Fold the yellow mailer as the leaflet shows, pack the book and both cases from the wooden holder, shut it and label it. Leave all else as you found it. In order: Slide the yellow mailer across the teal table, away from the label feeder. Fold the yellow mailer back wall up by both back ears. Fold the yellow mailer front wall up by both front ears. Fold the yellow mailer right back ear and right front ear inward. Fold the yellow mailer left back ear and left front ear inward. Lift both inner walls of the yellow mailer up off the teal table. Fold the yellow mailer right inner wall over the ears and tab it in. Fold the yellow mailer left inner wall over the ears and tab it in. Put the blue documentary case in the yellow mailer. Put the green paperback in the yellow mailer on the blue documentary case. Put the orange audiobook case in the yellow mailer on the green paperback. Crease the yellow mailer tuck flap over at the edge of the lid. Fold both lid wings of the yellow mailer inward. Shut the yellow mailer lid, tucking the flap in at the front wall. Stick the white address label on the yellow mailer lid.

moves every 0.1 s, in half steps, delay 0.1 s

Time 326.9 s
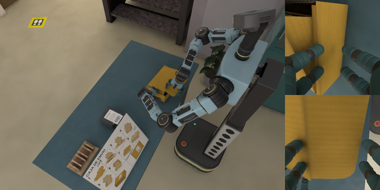C558 R547808453482598512581522446080t519452631i519548631m481548631r481452631e596736509 L512820449533581549455559433025t518520631i519480631m481479632r481520631e527748359

L504516501
Lm500503499
hold
Li500504500m500505499
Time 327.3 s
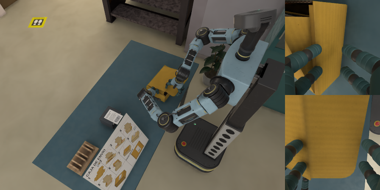C558 R547808453482598512581522446080t519452631i519548631m481548631r481452631e596736509 L512820449534580550455560434027t518520631i519477631m481477632r481520631e527748359

L506512502
Li500505500m500506499
R500498504501504503500
R499496508505510509500 Li500506499m500507498
R496494511509512515500r500500501e493492497 Li500507499m500508498
R494494510514508519500
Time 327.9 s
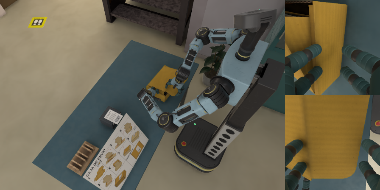C558 R547808453480597514579525444080t519452631i519548631m481548631r481452631e596736509 L512820449534580550455560434026t518520631i519478631m481477631r481520631e527748359

R493494508515504521500 Lm500508498
R493494508515500521500 Li500507499m500509498
R490494509515500521500 Li500508499
R489494511514500519500m500498500 Li500508500
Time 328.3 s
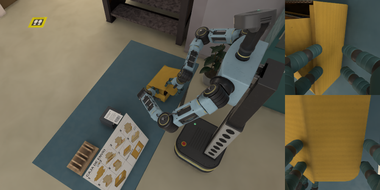C558 R545807455470593523574538445082t519452631i519550631m481550631r481452632e594735508 L512820450534580550455560434026t518520631i519478631m481478631r481520631e527749359

R487494512514500519500i500497501 Lm500510498
R486496514513500516500m500497500 Li500508500
R487498510510500513500r500500499
R493500508m500496500 Li500508499
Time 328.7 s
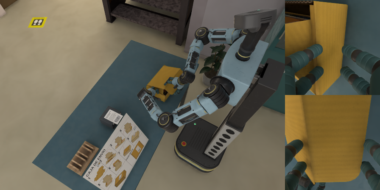C558 R543805456461587529570549448082t519452631i519550631m481550631r481452632e594734507 L512820450534580550455560434025t518520631i519479631m481479631r481520631e527749359

R496500505i500496501 Li500509499m500505499
R499500504501500503500i500496500m500495500 Lm500496501
Ri500496500 Li500511498m500494501
Ri500496500m500496501 Li500512498m500494501
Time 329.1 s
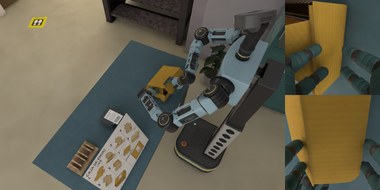C558 R542805457459586531569551449081t519452631i519549631m481549631r481452631e593734507 L512820449534580550456560434027t518520631i519477632m481485630r481520631e527749359

Ri500496500m500496501
R497500503501500503500 Li500512497
R494498504505500509500 Li500513497
R490498504509498515500
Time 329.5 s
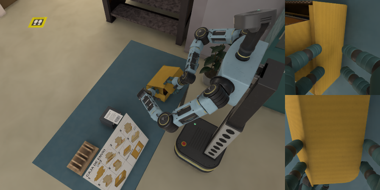C558 R542805457458585531569552449080t519452631i519548631m481548631r481452631e593734507 L512820450534580550456560434026t518520631i519478632m481480631r481520631e527749359

R484498507512498518500 Li500513497
R481498510514498519500 Li500514497
R475500514513500516500
R476502516i500500501m500499501 Li500514497
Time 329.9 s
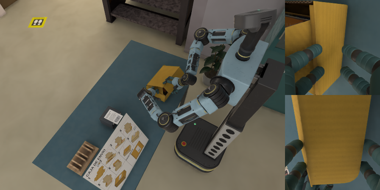C558 R540805458450579536564561454078t519452631i519546631m481546631r481452631e592734505 L512820450534580550456560434026t518520631i519478631m481480631r481520631e527749359

R475504520501500503500i500502500m500502500
R471506523494500493500 Li500515496
R467508528488500487500i500502500
R461514532483500478500m500502500
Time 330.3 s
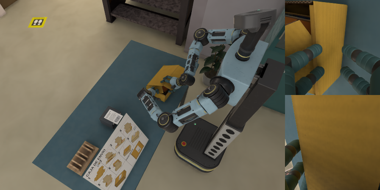C558 R535805461450578537563563454080t519451631i519547631m481547631r481451630e592734505 L512820450534580550456560434025t518520631i519479631m481480631r481520631e527749360

R458520535479500472500i500501500m500502499r500502501 Li500515496
R455522536475502466500t500503500
R456524534474502464500t500505500i500497500m500496500r500508501 Li500515497
R462522530476502469500t500509501i500491500m500489501r500514501 Lm500499501
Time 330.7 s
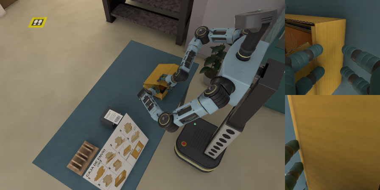C558 R530807465460587529571549450085t518448630i519549631m481550630r481448630e593732507 L512820450533580550456560433025t518520631i519479631m481480631r481520631e527749360

R477516521483504478500 Li500516497
R486510514m500492501
Ri500498501m500496501
R496506505
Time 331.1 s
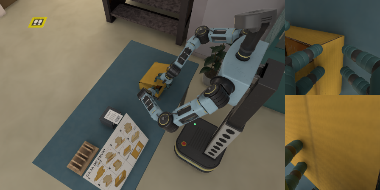C558 R527809467470593521576537446071t518454631i519541631m481542631r481455631e593732508 L512820450534580550456560433026t518520631i519478632m481481631r481520631e527749360

Rt500501500m500499500r500504500 Li500517495
Rt500499500i500501500m500501500r500501500
Rt500498500i500503500m500502500r500499500
R499504504500502496500t500497500m500503500 Li500518495m500498500
R501502503498500495500t500495500i500507500m500506500r500494500
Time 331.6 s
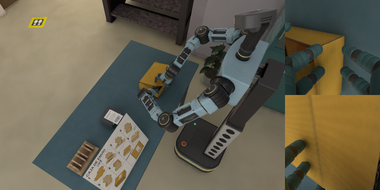C558 R527809467470593521575536445072t518454631i519542632m481543631r481457631e593733507 L512820450533580550456560433025t518520631i519479632m481481631r481520631e527749360

R506500500497500492500t500490500i500513499m500512500r500488500
R512498498495498491500t500489500i500515499m500513500r500485500 Li500518494
R517496496494498489500i500513499m500512500
R521496496492496488500m500508499r500491499
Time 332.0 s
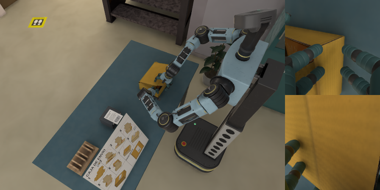C558 R528809467473594519577533446095t518444632i519555631m481555631r481446632e593732508 L512820450534580550456560434025t518520631i519479632m481481631r481520631e527749359

R524496494492496488500t500498500i500503500m500505499r500494499 Lm500497500
R524496494490496487500m500503499 Li500519494m500497501
R524496494490496487500t501500500i500499500m500499500r500499500
R520496497491496485500r500501500
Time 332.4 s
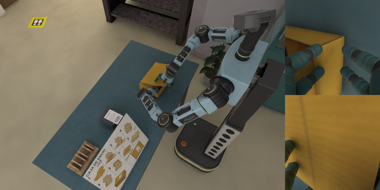C558 R531808466479597514580526446104t518440631i519560631m481562631r481439631e595732510 L512820450534580550456560434026t518520631i519478631m481480631r481520631e527749359

R518498499490498483500t501500500 L504512495i500520494
R514500502488498482500t500505501i500493501m500491502r500509502 L502506494
R511502504487500480500t500506502i500491502m500490503r500512503 L499500493i500520493m500501500
R510504506487500480500t500507501i500491502m500490502r500513503 L496490490
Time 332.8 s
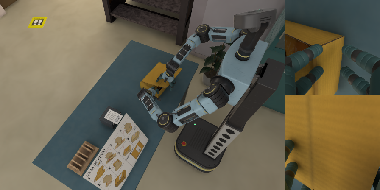C558 R534808466487599508583515446099t518442631i519556632m481557632r481440631e595732511 L512820450534580550456560434025t518520631i519479631m481478632r481520631e527748359

R510504506487500480500t500506501i500491501m500491501r500512502 L489482489t500508500i500511495m500494499r500508500
R510504506487500480500t500504500i500495501m500497500r500508501 L483474495497500503500i500490501
R510506506487500480500t500501500i500499500m500501500r500505501 L470476501496500505500i500480504
R510506506487500480500t500499500i500502500m500504499r500503500 L452486513491498507500i500481504m500497500
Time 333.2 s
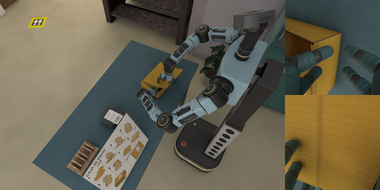C558 R535808466498600501584503446089t518446632i519551632m481548633r481445632e595733510 L510817448533581549455559433023t518527631i519488628m481474631r481526631e526747358

R510506506487500480500i500503500m500505499r500502500 L432496524488498508500
R510506506489500480500t500499500m500505499r500501500 L421502531485498509500
R509506506490502483500i500502499m500504499 L420504532485498509500i500497501
Rt500499499i500502499r500501500 L430502530487498510500
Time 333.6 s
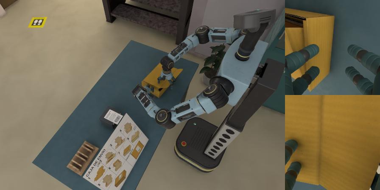C558 R536809467507600495584492446094t518444632i519554632m481553632r481443631e595734509 L501817451530584545454554429039t518528631i519473631m481472631r481528631e524746365

Rm500502499 L445502523491498507500
Rm500502500 L466500514
R504502501499500497500r500501501
R504502501m500501500
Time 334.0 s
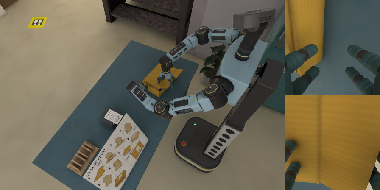C558 R537809467511599493583487446098t518442631i519557631m481556632r481442631e595734509 L490817455527588540452548426040t518528631i519472631m481472631r481528631e523745378

hold
hold
L502500501499500502500
R506502500 B502500500
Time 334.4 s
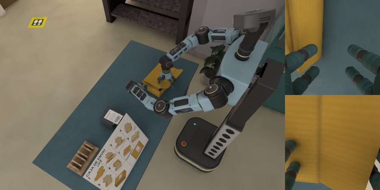C558 R537809467511599492583487446098t518442631i519557631m481556632r481442631e595734509 L490817455526588539452547426040t518528631i519472631m481472631r481528631e523745378

R512502498 B504500500
R515502495r500501500e499494502 B506500500
R518504492 B508501500
R523502490 B510501500
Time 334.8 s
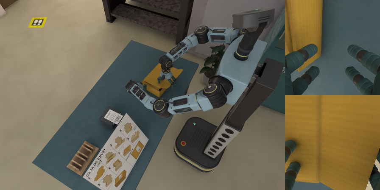C558 R536809468511599492583487446099t518442631i519557631m481556632r481442631e593734511 L488817456526588539452547426040t518528631i519472631m481472631r481528631e521744379

R528502485 B512501500
R531502482 L503498499 B514501500
R535502482 B515501500
R536502480 B516501499
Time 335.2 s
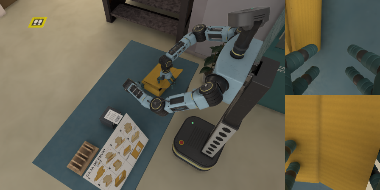C558 R536809468511599492583487446099t518442631i519557631m481556632r481442631e591734514 L484817459526588539452547426040t518528631i519472631m481472631r481528631e517744381

R538502481 B516501499
R539502479 B517501500
R539502479 B516501500
R539502479 B515501500
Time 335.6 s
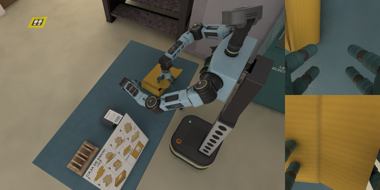C558 R536809468511599493583487446099t518442631i519557631m481556632r481442631e587734519 L478817462526588539452547426040t518528631i519472631m481472631r481528631e512744384

R536502480 B514501500
R535502482 B513501500
R530502484t500500501 B512501500
R528502485 B510501500
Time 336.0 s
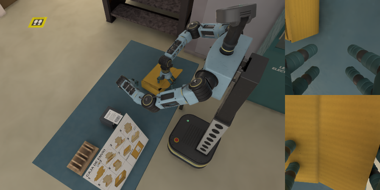C558 R536809468511599492583487446100t518442631i519557631m481556632r481441631e583735524 L472817465526588539452547426040t518528631i519472631m481472631r481528631e505744388

R522500487 B508500500
R518500492 B505500499
R513500494 B503500500
hold
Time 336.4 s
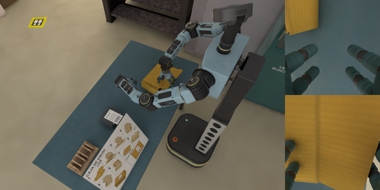C558 R536809468511599493583487446100t518441631i519557631m481556632r481441631e581736526 L470817467526588539452547426040t518528631i519472631m481472631r481528631e503744389

hold
hold
hold
hold
R505500498i500500501m500501500 L510502517497502503500
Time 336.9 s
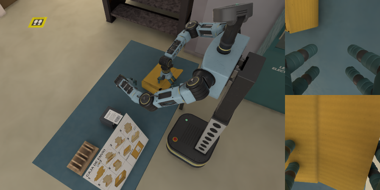C558 R537809467511599493583487446100t518441631i519557631m481556632r481441631e581736526 L470817467526588539452547426040t518528631i519472631m481472631r481528631e503744389

R506500496t500499500i500503500m500504500r500499501 L519504533493504506500
R509500495t500496500i500506500m500506500r500496501 L531508558488506508500
R508502497499500497500t500495500i500507500m500507500r500495501 L537510573485508509500
R508502497497500497500t500495500r500496500 L542512584485508511500
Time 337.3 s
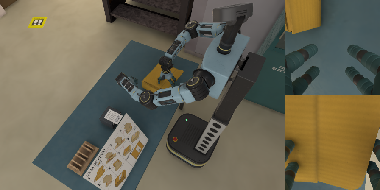C558 R537809467511599493583486446107t518438631i519561631m481561632r481438631e581736526 L473819472524590535449543425040t518528631i519472631m481472631r481528631e504744397

R505504498497500497500r500497500 L545512587484510513500
R503502499494500493500r500497500 L548512584487508512500
R502502501494500489500t500498500 L552512579490506509500
R499498502490500483500 L556510574
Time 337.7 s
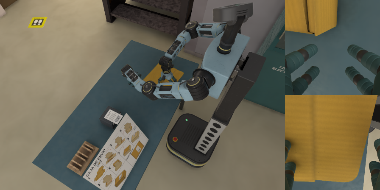C558 R538809467514599491583483446112t518434631i519566631m481565632r481434631e581736525 L480821486520594526443533425040t518528631i519472631m481472631r481528631e509743413

R497496503487500480500 L560510565
R494496504487500480500t501501500 L557508551
R494496504489500485500t500502500i500499500r500502500 L550506535
R494498504493500491500t500509503i500486504m500487504r500514504 L536502517
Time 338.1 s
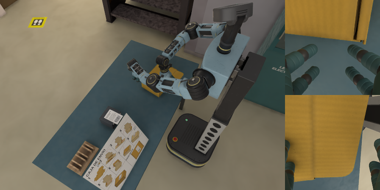C558 R537809467524596484580471448112t519434631i519566631m481565632r481433632e580737524 L488823496519595524442531425040t518528631i519472631m481472631r481528631e515743421

R493500506496502494500t500519504i500472505m500472505r500529505 L525500503
R489502511499504497500t500525504i500462504m500461503r500540504 L515498495
R486504514501506498500t500520502i500468501m500468501r500533501
R483504517500506500500t500514499i500478497m500478497r500523497
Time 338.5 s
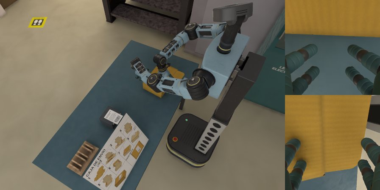C558 R536809468527595482579467448065t519455636i519537637m481536636r481463637e580738523 L492823498519595525442531425040t518528631i519472631m481472631r481528631e514744420

R484504519502508501500t500483495i500526495m500526495r500474495
R486504518502510505500t500475493i500533495m500533495r500467495
R492504514504508506500t500473493i500530496r500470496
Rt500484495
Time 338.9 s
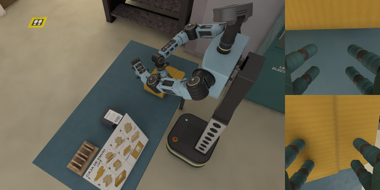C558 R533810471525595481577469444091t519443631i519550633m481549633r481451633e580737524 L492823498519595525442531425040t518528631i519472631m481472631r481528631e514744419

Rt500499501m500506499r500491498
Rt500506503r500493498
Rr500494498
R500500500501502503500t500504501 L501498496
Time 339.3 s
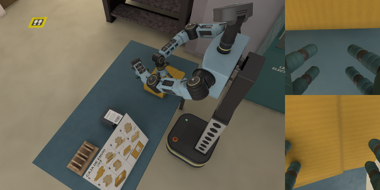C558 R532810472524596482576470442104t519438630i519558631m481559631r481441631e580737524 L492823498519595525442531425040t518528631i519472631m481472631r481528631e514744419

R501502503504502506500t500503501r500500499
R502506501509502510500r500502501
R504510500512502513500t500502500r500503501
R506512496514500519500t500502500
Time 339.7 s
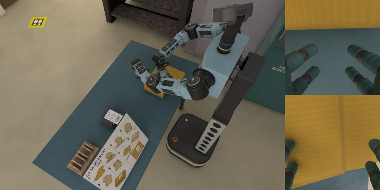C558 R532810472521596484577474441101t518441631i519558631m481559631r481439630e581737525 L492823497519595525442531425040t518528631i519472631m481472631r481528631e514744419

R506512496515500521500
R506514496516500524500
R506514496517500522500
hold
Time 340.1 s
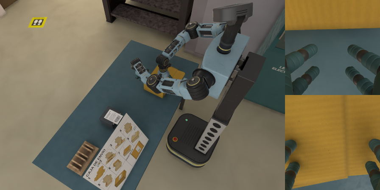C558 R533813472508599493579489439099t518443631i519558631m481559631r481441631e582737526 L492823497519595525442531425040t518528631i519472631m481472631r481528631e514744419

Rt500499500
R503502497501500503500
R503500499
Rt500499500
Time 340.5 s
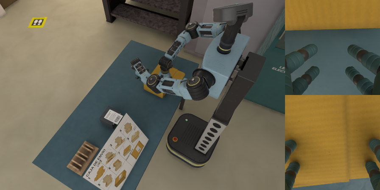C558 R533814472504600497579495439100t518442631i519558631m481559631r481441631e582737526 L492823497519595525442531425040t518528631i519472631m481472631r481528631e514744419

hold
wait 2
L504496495
hold
hold
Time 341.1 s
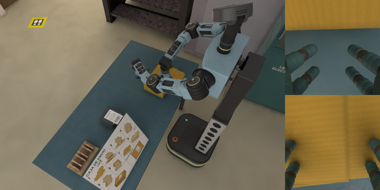C558 R533814472504600497579495439101t518442631i519558631m481559631r481441631e582737526 L492823497519595525442531425040t518528631i519472631m481472631r481528631e514744419

L501498496
hold
hold
R504500500502496501500t500497500i500503500m500502500r500498500 L504498491500496500500
R508500501502490501500t500491499i500508500m500507500r500493500 L504498484500492500500
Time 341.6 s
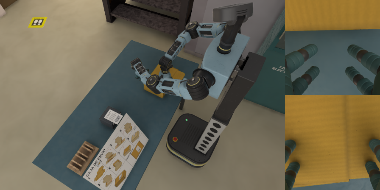C558 R533814472504600497579495439101t518442631i519558631m481559631r481441631e582737526 L492823497519595525442531425040t518528631i519472631m481472631r481528631e514744418

R513502501502486501500t500490499m500508500 L504498474499488502500
R514502502502484501500t500495499i500507499m500507499 L505498467500484500500
R515500500499486502500t500500501i500504499m500504499 L507498466500484500500
R513500501501486503500t500502501 L508498471500486500500
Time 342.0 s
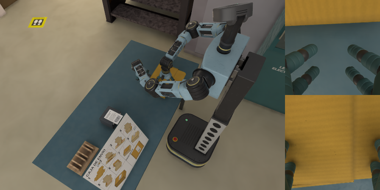C558 R535814472503600498584496446112t518433631i519567631m481567631r481434631e582737527 L492823493517595526448531420040t518528631i519472631m481472631r481528631e510746410

R511504500503490508500i500500501 L510498480500490500500
R510508497509494515500t500501500i500498501m500498501r500502501 L510500487
R508512497511498520500t500506502i500488504m500489504r500511503
R508514497513500522500t500513504i500478506m500478506r500521505 L506498496
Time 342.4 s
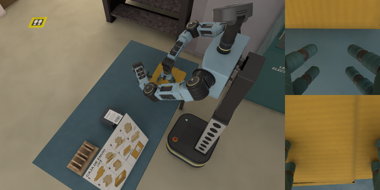C558 R536815472497600502586503450112t518436632i519566632m481566631r481437632e583737528 L494823490515595527452531418040t518528631i519472631m481472631r481528631e509747406

R505512498513500522500t500520504i500468505m500468505r500531504
R505514498514500523500t500517502i500470503m500471503r500527502 L503498499
R503514499516500526500t500515501i500472500m500473500r500525500
R503516499516500526500t500514499i500475497m500475497r500525497
